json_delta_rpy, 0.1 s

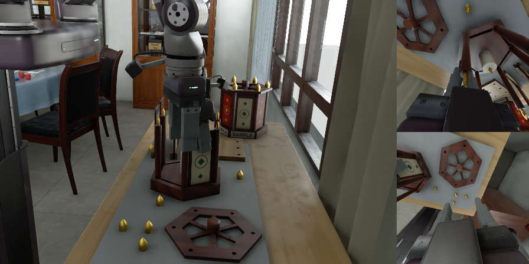R 431 -282 234, 1 0 -100, 44 -90 0, 58. L 461 -80 146, 18 12 -98, -51 86 1, 18. Base. Camera 497 -927 471, -5 94 -32, 100 7 4

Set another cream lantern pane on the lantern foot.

{"left": {"position": {"x": 0.6, "y": -0.1, "z": 15.4}}}
